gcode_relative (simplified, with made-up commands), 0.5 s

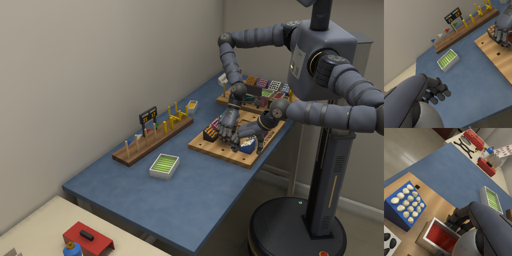R 394 12 55, 0 0 -100, 57 82 0, 40, tips 15 19 124, 21 74 126, 5 74 125, -12 74 122, -28 71 109. L 381 330 214, 0 0 -100, -87 50 0, 62, tips 15 -9 124, 21 -85 125, 5 -85 125, -12 -85 122, -28 -88 109. Base. Camera 622 1395 976, -3 -85 -53, -100 6 -3

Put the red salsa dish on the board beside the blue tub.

T1 G91 G1 X-0.9 Y-0.3 Z-3.1 A0.0 B0.0 C0.0 S40.8
T1 M100 (thumb) 1.1 -15.1 3.1
T1 M100 (index) 0.5 9.1 1.3
T1 M100 (middle) -0.1 6.1 1.2
T1 M100 (ring) -0.4 4.9 0.9
T1 M100 (little) -0.1 2.2 0.0
